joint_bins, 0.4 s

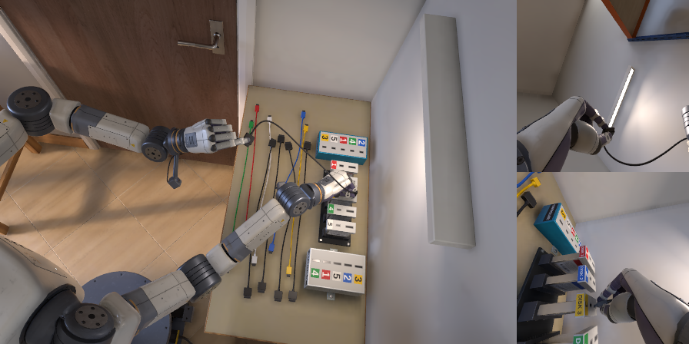R joints 37 12 18 69 -24 -41 -22, 718 -545 926, 22 -70 -68, 94 -2 33, 0, tips 4 43 123, 16 56 127, 6 45 63, -10 43 56, -22 42 51. L joints 80 6 -92 82 -81 -32 129, 593 -251 1170, 67 -73 -13, 26 39 -88, 0, tips 17 -38 124, 17 -56 126, 7 -45 63, -10 -43 56, -22 -41 51. Torso joints 701. Base. Camera 207 -480 2000, 37 17 -91, 50 -86 4

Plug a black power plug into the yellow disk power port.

130 128 126 124 116 125 143 0 128 128 128 128 128 128 128 128 128 128 128 128 128 128 128 128 128 128 128 128 128 128 0 128 128 128 128 128 128 128 128 128 128 128 128 128 128 128 128 128 128 128
